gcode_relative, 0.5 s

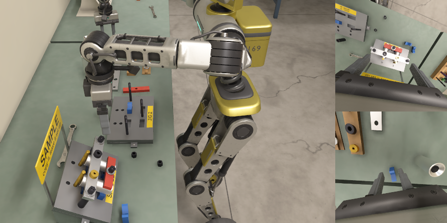R 463 -490 90, -1 0 -100, 98 19 -1, 40. L 435 378 310, 0 0 -100, 0 100 0, 110. Base. Camera 355 1099 924, -9 -76 -65, -99 12 0

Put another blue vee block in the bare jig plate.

T1 G91 G1 X3.1 Y-22.9 Z-18.8 A-0.1 B-0.2 C0.8 S39.6
